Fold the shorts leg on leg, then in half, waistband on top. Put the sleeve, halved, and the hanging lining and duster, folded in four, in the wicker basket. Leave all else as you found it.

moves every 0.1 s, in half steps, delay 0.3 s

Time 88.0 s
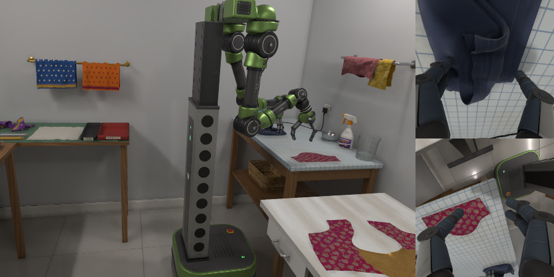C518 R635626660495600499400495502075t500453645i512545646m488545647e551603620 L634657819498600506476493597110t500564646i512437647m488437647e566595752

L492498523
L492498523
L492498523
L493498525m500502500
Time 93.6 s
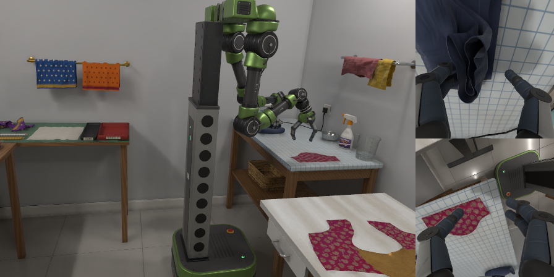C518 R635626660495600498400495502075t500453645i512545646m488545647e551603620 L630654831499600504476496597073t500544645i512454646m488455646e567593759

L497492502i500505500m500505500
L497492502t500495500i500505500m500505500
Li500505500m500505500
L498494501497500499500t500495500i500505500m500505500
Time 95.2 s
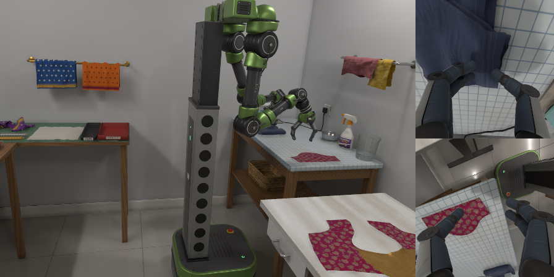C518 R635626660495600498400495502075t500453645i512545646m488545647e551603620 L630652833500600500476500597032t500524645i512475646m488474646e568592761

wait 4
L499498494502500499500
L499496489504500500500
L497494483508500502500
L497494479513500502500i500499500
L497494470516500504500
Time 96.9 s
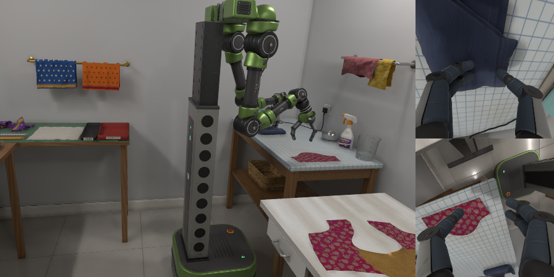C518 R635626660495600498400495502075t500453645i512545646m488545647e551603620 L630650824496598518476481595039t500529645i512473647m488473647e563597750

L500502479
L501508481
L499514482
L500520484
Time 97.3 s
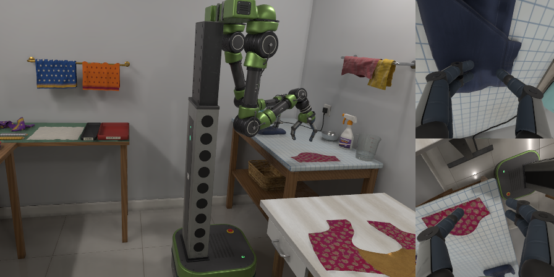C518 R635626660495600498400495502075t500453645i512545646m488545647e551603620 L630650820494597523476476594039t500529645i512473647m488472647e562598748

L499522487
L501520486
L501514486
L501508486
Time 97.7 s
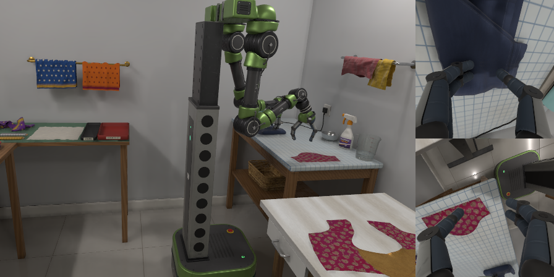C518 R635626660495600498400495502075t500453645i512545646m488545647e551603620 L630652817494597523476476594040t500529645i512473647m488472647e561598747

L502504483
L501500481
L502500480
L502498480
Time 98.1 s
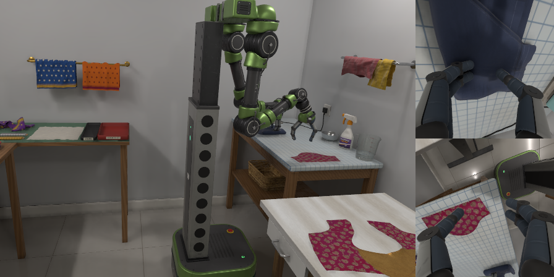C518 R635626660495600498400495502075t500453645i512545646m488545647e551603620 L631656815494597523476476594039t500529645i512473647m488472647e561598746

L504498479
L504498479i500499500
L502498480
L502498483
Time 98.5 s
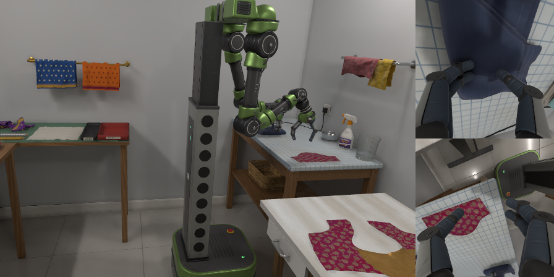C518 R635626660495600498400495502075t500453645i512545646m488545647e551603620 L631656812494597523476476594039t500529645i512473647m488473647e561598745

L501498486m500499500
L500496488
L500494491i500498500
L500484493
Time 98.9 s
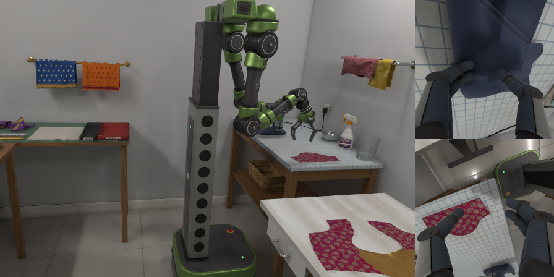C518 R635626660495600498400495502075t500453645i512545646m488545647e551603620 L632656809494597523476476594039t500529645i512473647m488473647e561599744

L500476496
L500466496i500499500
L498460497i500501500
L498458497i500501500
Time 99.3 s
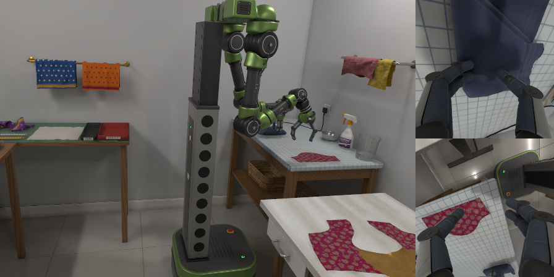C518 R635626660495600498400495502075t500453645i512545646m488545647e551603620 L632654807494597523476476594040t500529645i512472647m488472647e561599744

L497462499
L497472499
L497480499
hold
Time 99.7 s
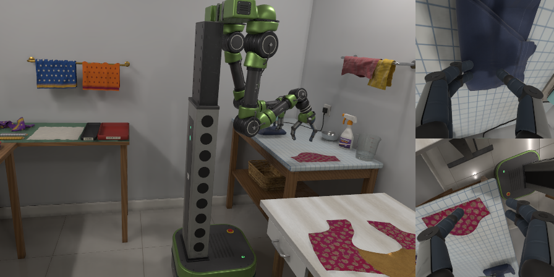C518 R635626660495600499400495502075t500453645i512545646m488545647e551603620 L633648807494597523476476594040t500529645i512472647m488472647e560599743

L499494498
hold
hold
L499498498500502500500
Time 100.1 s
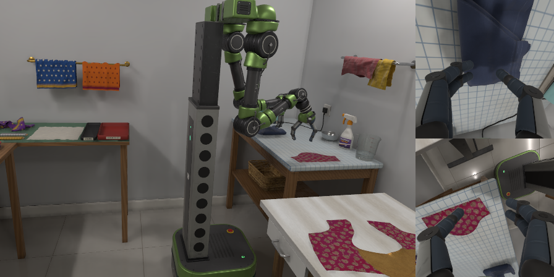C518 R635626660495600499400495502075t500453645i512545646m488545647e551603620 L632645807494597523476476594040t500529645i512472647m488472647e560599743

R500500500t500501500 L500496493
R505502501 L502494487500506500500
R508502502500498500500i500499500m500499500 L502494480500508500500t500501500i500499500
R512504505502498499500 L505492472498512501500
R515506505502496499500t500501500 L507490464497516502500m500499500
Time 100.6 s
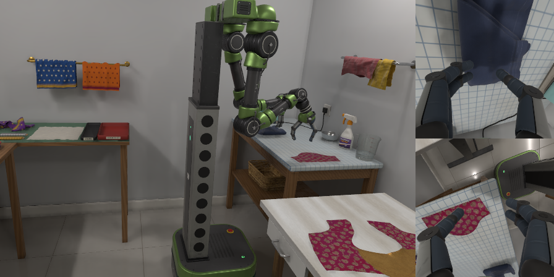C518 R635626660495600498400495502075t500453645i512545646m488545647e551603620 L633645807494597523477476594040t500529645i512472647m488472647e560599743

R517508506502496499500t500505500i500497500m500497500 L509488456497520502500
R523508508502496499500t500501500i500499500m500499500 L512486449496522500500t500501500i500499500m500498500
R526510508502496499500t500504500i500496500m500497500 L515486441496526500500m500499500
R529512511503494501500t500501500i500499500m500499500 L516484436494530501500t500502500i500498500m500498500
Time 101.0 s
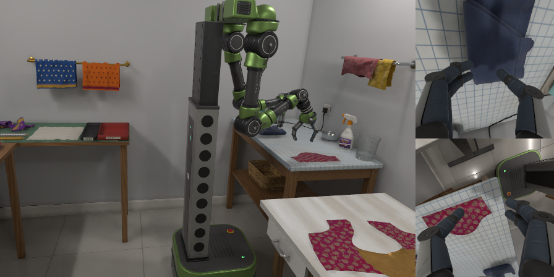C518 R637627661495600499400495501073t500454645i512544646m488544647e553603622 L634644802495597522484477596041t500530645i512471647m488472647e558600741

R532512512503494501500t500505500i500497500m500497500 L517486428494532501500t500501500m500499500
R533514513502494499500t500501500i500499500m500499500 L521484424492534502500t500501500m500499500
R534514515503494498500m500499500 L521486419492536502500t500501500i500499500m500499500
R536516514503492498500t500501500 L520488417492538502500i500499500
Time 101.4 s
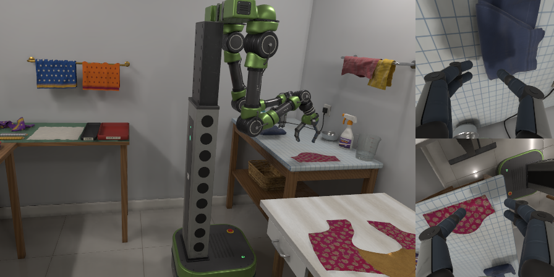C518 R642629663495600500400495498067t500458645i512542647m488542647e557603624 L637642792498598520499480598044t500531645i512470647m488470647e555601738

R533516513t500501500i500499500m500498500 L520490417494538501500t500501500i500499500m500499500
R533516513503494498500m500499500 L521490419494536501500t500501500i500499500m500499500
R532516512503494498500t500504500i500497500m500497500 L522492421492536502500t500501500i500499500m500499500
R532516512503494498500t500501500 L520494422492536502500t500501500i500499500m500499500
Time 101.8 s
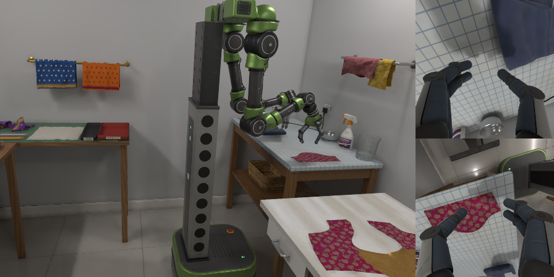C518 R647632665495600501400495494065t500459645i512541647m488541647e560603625 L640640781500599517517483597046t500532645i512469647m488469647e554601736

R530516513502494499500t500505500i500496500m500496500 L518494423492534502500t500501500i500499500m500499500
R529516514502494499500t500501500i500498500m500498500 L518496423494534501500
R528516512502494499500 L519496425494534501500
R527516510502494499500i500499500m500499500 L517496426494534501500t500501500i500499500m500499500
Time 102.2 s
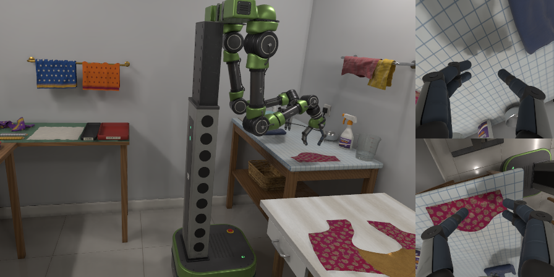C518 R654635668496600503401496490060t500462646i512538647m488539647e565603628 L645639766502599512540488591048t500533645i512468647m488468647e552602734

R524516509 L518496427492532502500
R524516509502496499500t500501500 L519498429492532502500
R524516509503496498500i500499500m500499500 L519500429492532502500
R522516510 L517502428494532501500
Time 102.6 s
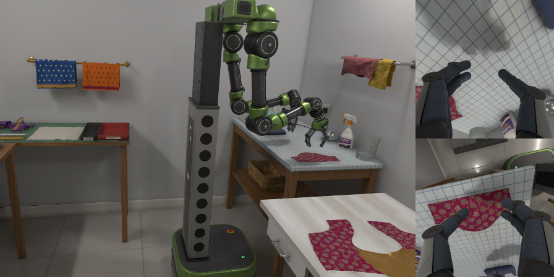C518 R658638670496600503401496487057t500463646i512537647m488537647e568603629 L648638755503600509555491583049t500533645i512468647m488468647e552602733

R519518510502496499500t500504500i500497500m500497500 L517504426494534501500
R519516510502496499500t500501500i500498500m500498500 L518508423494534501500
R517516509502496499500t500504500i500497500m500497500 L520512422492534502500
R516516507502496499500t500499500i500499500m500499500 L521516419492536502500
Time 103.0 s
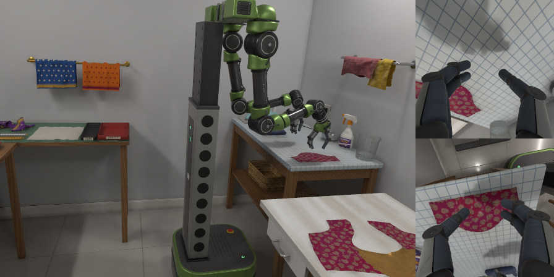C518 R663641672496600504401497485055t500464646i512536647m488536647e571602631 L652638741503600504571495570050t500534645i512467647m488467647e553601731

R514518508t500499500 L520520422491536500500
R513518506502496499500t500499500 L519524420491536500500
R511516507 L517524426494534501500
R510516506 L517526428494532501500
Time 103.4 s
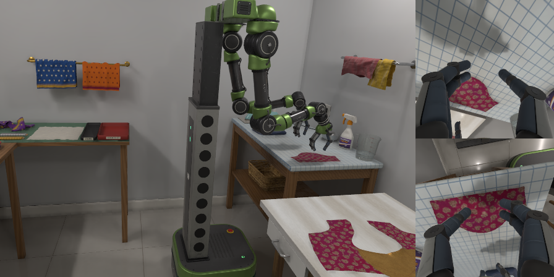C518 R666644674496600505402497482051t500466646i512534647m488534647e573602632 L656641728502600500584499554050t500534645i512467647m488467647e556601729

R508516507 L516526436494528501500
R507518505500498500500i500499500m500499500 L515528441494526501500
R505518504 L512526449496522500500
R502516503 L509526456496518500500
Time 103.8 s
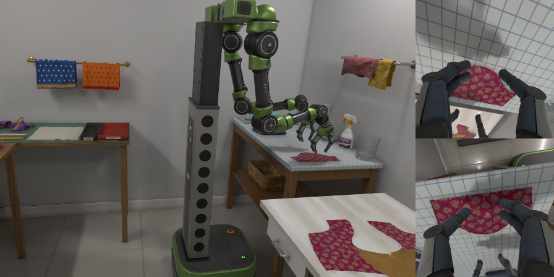C518 R668647675496600506402497481051t500465646i512534647m488534647e575601632 L659645715501600496593501537050t500534645i512467647m488467647e559600727

R500516504 L506524467496512500500
R500516504502500499500 L503522477497508499500
R499518503 L501520486
R498518501 L500520491
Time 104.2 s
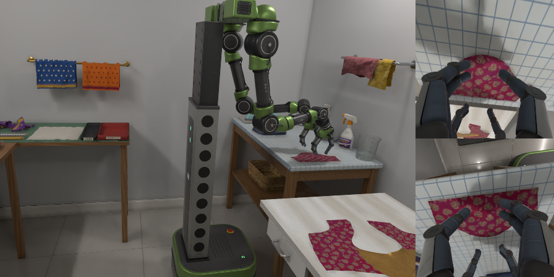C518 R669650675496600505402497480051t500465646i512533647m488533647e576601633 L662650707499600493597503525050t500534645i512467647m488467647e561599726

R498518501 L500518493
R497516502 L500518496
R497518502 L500518496
R498518504 L498518497
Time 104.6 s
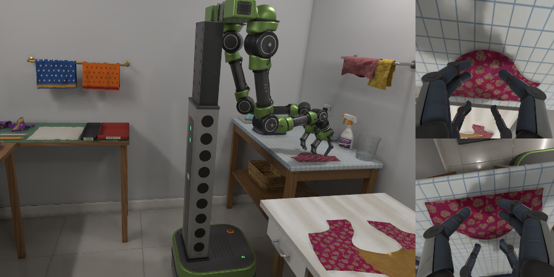C518 R669653676496600506402497480051t500465646i512533647m488533647e576601633 L662654704499600493597503522050t500534645i512467647m488467647e562599725

R499516503 L498516497
R498514501 L499514498
R498514501 L499512498
R498512501 L497512499
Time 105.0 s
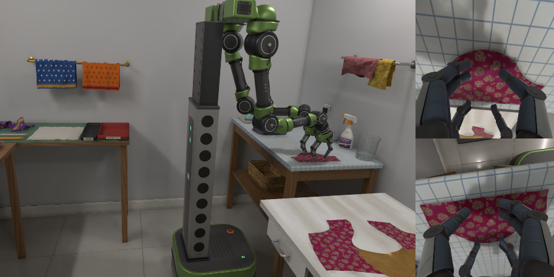C518 R669657676496600506402497480051t500465646i512533647m488533647e576601633 L663657703499600493597503522050t500534645i512467647m488467647e562599725

R497510502 L497510499
R497508502 L498508501
R497506502 L498506501
R498506501 L498504501
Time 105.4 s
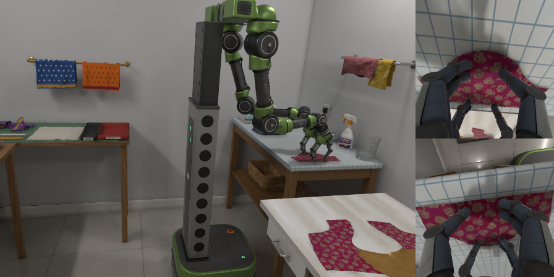C518 R669659677496600506402497480051t500465646i512533647m488533647e576601633 L663659703499600493597502522050t500534645i512467647m488467647e562599725

hold
L497502499
hold
hold
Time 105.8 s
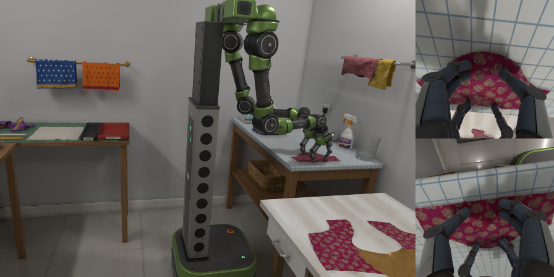C518 R669660677496600506402497480050t500466645i512533647m488533647e576601633 L663660703499600493597502522049t500534645i512467647m488467647e562599725

R497502499t500502500i500498500m500498500 Lt500498500i500502500m500502500
R497504499t500507499i500495499m500494499 L498504501t500494499i500505499m500505499
Rt500511497i500492498m500491498 Lt500489498i500508498m500508498
Rt500512497i500491498m500491498 Lt500489498i500509499m500509499
Rt500510498i500492499m500493499 Lt500490498i500508499m500508499
R498500501t500507499i500493499m500494499 L497502499t500493499i500507499m500507499
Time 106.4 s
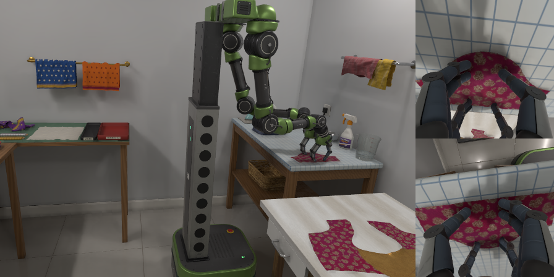C518 R669660677496600506402498480048t500467645i512532647m488531647e576601633 L663660703500600493597502522047t500533645i512468646m488469647e562599725

Rt500504500i500494500m500496500 Lt500496500i500506500
Rt500501501i500497500 Lt500499501i500503500m500502500
Rt500499502i500499501 Lt500501501i500501501m500500501
Rt500498501i500500501m500501501 Lt500502501m500499501
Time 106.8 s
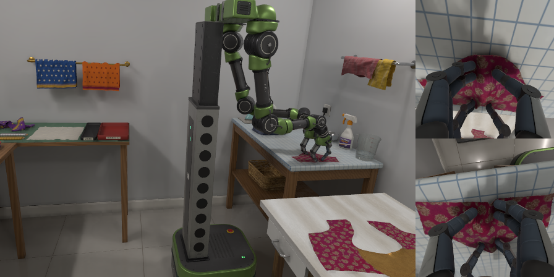C518 R669661677496600506402497480026t500479643i512523645m488522645e576601633 L663661703499600493597502522026t500521643i512477645m488479645e562599725

Rt500496501i500502501m500503501 Lt500504501i500499501m500497501
Rt500496502i500502501 Lt500504502i500499501
Rt500496502m500502501 Lt500504502i500498502m500498501
Rt500498501i500501501m500500501 Lt500502501i500499501
Rt500503499i500497499m500496499 L498504501t500497500i500502500m500504500
R500504500t500508498i500493499m500492498 Lt500492498i500506499m500508498
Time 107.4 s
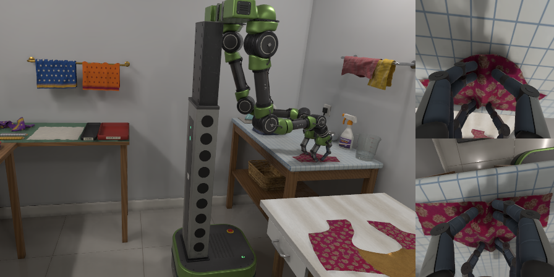C518 R669661677496600506402497480025t500479644i512521646m488522646e576601633 L663661703499600493597502522026t500521644i512479645m488478646e563599725

Rt500508498m500492498 Lt500491497i500507498m500509497
Rt500507498i500494499m500494499 Lt500492497i500507498m500507498
Rt500505499i500494499m500495499 Lt500495499i500506499m500505499
Rt500502500m500497500
Rt500503500i500495500m500497500 Lt500498500i500504500m500502500
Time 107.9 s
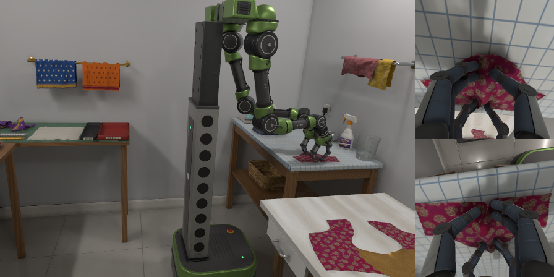C518 R669661677496600506402497480013t500486643i512517645m488516645e576601633 L663661703499600493597502522013t500514643i512483645m488485644e563599725

Ri500496500 Lt500497500m500502500
R497502499t500503499i500496499m500497499 L497502499i500503500m500503500
Rt500503499i500496499m500497499 Lt500497500i500503500
Rm500497500 Li500503500m500503500
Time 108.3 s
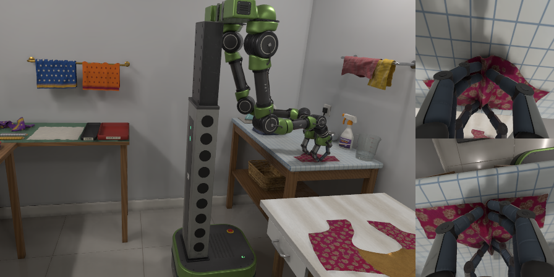C518 R669661677496600506402497480005t500490642i512512644m488512644e576601633 L663661703499600493597503522005t500510642i512487644m488489644e563599725

Rt500502500 Lt500498499i500503500m500503500
Rt500502500i500498500m500498500 Lt500498499i500503500
Rt500502500i500498500 Li500503500
Rt500503499i500497500m500498499 Lt500498500m500502500
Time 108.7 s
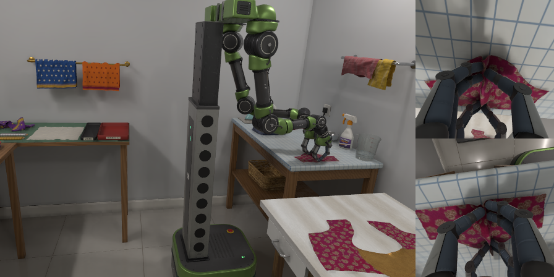C518 R669661677496600506402497480000t500493642i512509643m488508644e576601633 L663661703499600493597502522000t500507642i512491643m488492644e563599725

Rm500497499
Lt500498500i500502500
Ri500497500 Lt500497499m500503499
Li500503500
R500498500 L498498501
R500496500 L498496501
R500490500t500503499 L498490501t500497499
R498482501i500497499 L498482501
R497472499 L498474501m500504499
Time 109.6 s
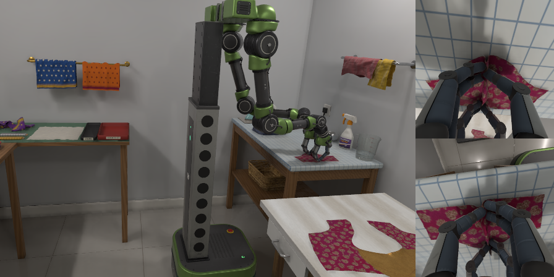C518 R669661677496600506402497480000t500493642i512508644m488508644e576601633 L663661703499600493597502522000t500506642i512493644m488493645e563599725

R496466500m500497499 L498466501t500496499i500503499
R497458499t500503499 L498458501
R498452501 L498452501
R498446501501500497500 L498444501501500497500i500504499
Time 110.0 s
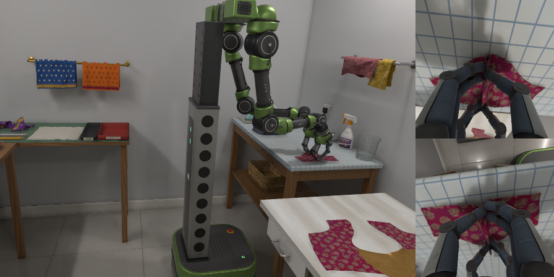C518 R669657677496600506402497480000t500493642i512507644m488508644e576601633 L663657703499600493597502522000t500506642i512493644m488493645e562599725

R498442501i500497499 L498440501t500496498m500505498
R497438499500500496500 L496438500501500497500
R496436500 L496438500501500497500t500495498
R496436500500500496500t500504499m500496499 L497436502500500496500
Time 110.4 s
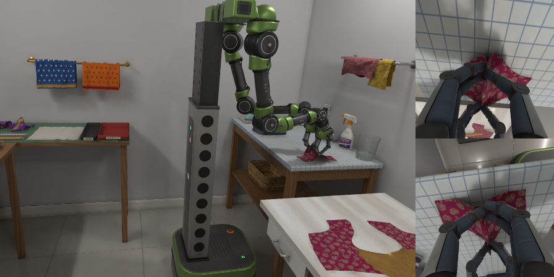C518 R669649677497600507402498480000t500494642i512507644m488508644e575601633 L663649703500600493597501522000t500506643i512493645m488493645e562599725

R497436502 L498436501501500495500
R498436501501500495500 L497436502501500495500
R499434503i500497499 L497436502
R497434502501500495500i500496499 L497436502501500495500
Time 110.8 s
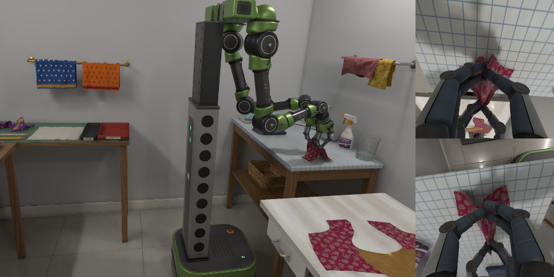C518 R669640677499600507402500480000t500494642i512507644m488508645e575601633 L663640703502600493597499522000t500506643i512493645m488493645e562599725

R497434502501500495500 L497434502501500495500
R495434503501500495500m500495499 L495434503501500495500
R494434506500500493500 L494432506500500493500
R489432509502500492500t500505498 L489434509502500492500
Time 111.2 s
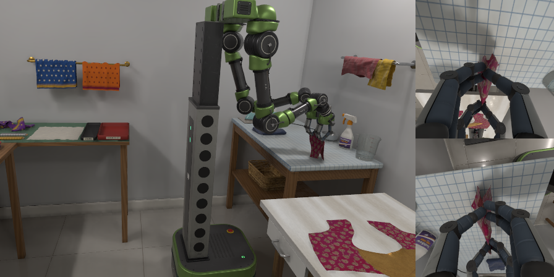C518 R669628677502600508402504480000t500494643i512507645m488508645e577601634 L662628704506600494597496522000t500506643i512493645m488493645e562599725

R485432513501500490500m500495498 L485432513502500492500
R479432516503500489500 L480432518503500489500
R477432520502500487500i500496499 L477432520502500487500
R475434521502500487500 L474434524504500486500
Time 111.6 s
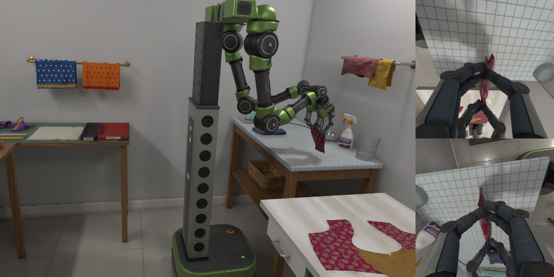C518 R668617679507599509402509480000t500494643i512507645m488507645e578601635 L661617705510599495597491522000t500506643i512493645m488493645e563599724

R473436522502500487500 L474436524502500487500
R476444523503500489500i500496498 L476444523503500489500
R479450519503500489500 L479452519503500489500
R482460517502500492500t500506498 L481460515502500492500
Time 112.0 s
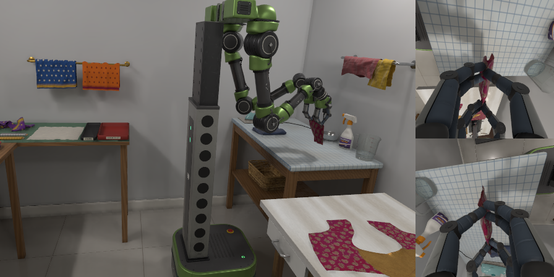C518 R664606682514598510403516480000t500494643i512506645m488507645e577601636 L658606708518598497596484522000t500506643i512493645m488493645e560599725

R484466512500500493500 L485466513502500492500
R489476509501498495500 L487476510
R491484505i500495498m500494498 L492484507
R495490503 L495490503
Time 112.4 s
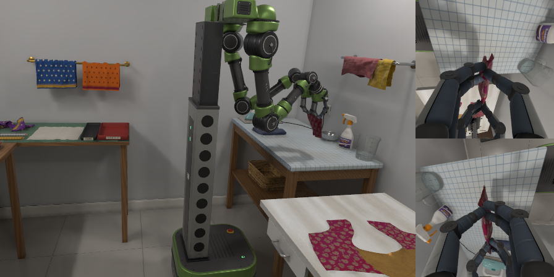C518 R661599685519598511404521481000t500494643i512506645m488507645e577601637 L655599711522597498595479522000t500506643i512493645m488493645e559600726

hold
hold
hold
hold
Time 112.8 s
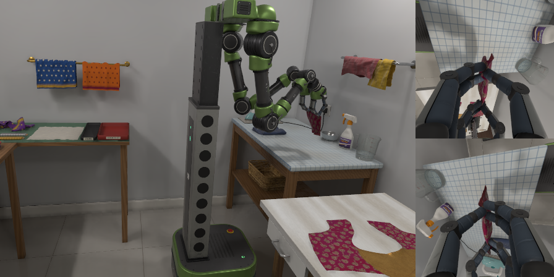C518 R660596686521597512405523480000t500494643i512507645m488507646e577600637 L654596712524597498595477522000t500506643i512493645m488493645e559600726

hold
hold
R498500497 L497500502
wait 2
R497498499
hold
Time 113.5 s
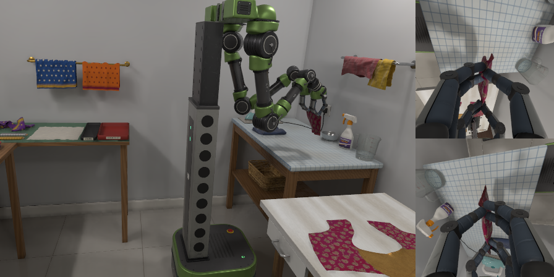C518 R660596686521597512405523480000t500494643i512507645m488507646e577601637 L654597712524597498595477522000t500506643i512493645m488493645e558600726

hold
hold
hold
hold
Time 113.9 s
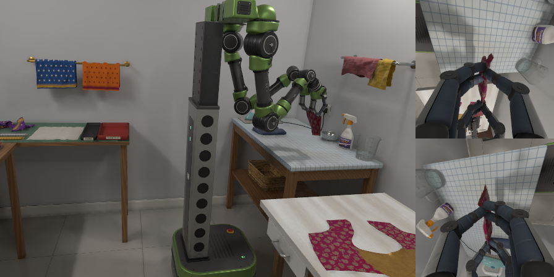C518 R660596686521597512405523480000t500494643i512507645m488507646e577601637 L654597712524597498595477522000t500506643i512493645m488493645e558600726

hold
hold
hold
hold
hold
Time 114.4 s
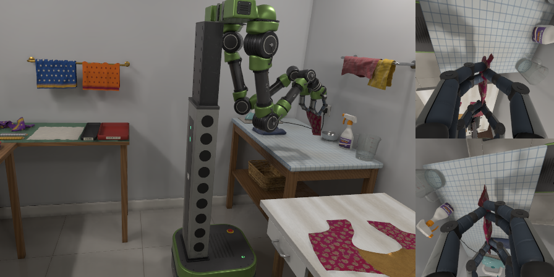C518 R660596686521597512405523480000t500494643i512507645m488507646e577601637 L654597712524597498595477522000t500506643i512493645m488493645e558600726

B498498498
B492495492
B483489485
B474484478
B466479471
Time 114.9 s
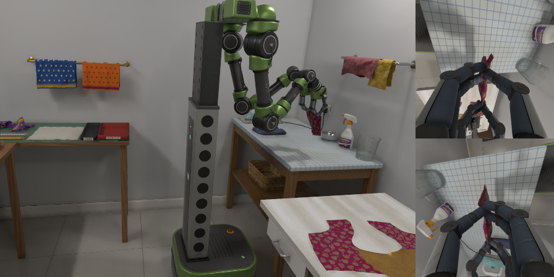C518 R660597684521597512404523481000t500494643i512507645m488507646e575601636 L654597711524597498595477521000t500506643i512493645m488493645e558600725

B459475464
B454471459
B449469455
B445467452
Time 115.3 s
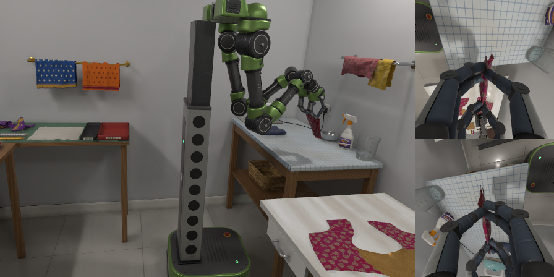C518 R650596665521597510403523488000t500494643i512507645m488507646e565601626 L646597692524597496596477514000t500506643i512493645m488493645e552600715

B442465449
B442465448
B442465448
B443466450
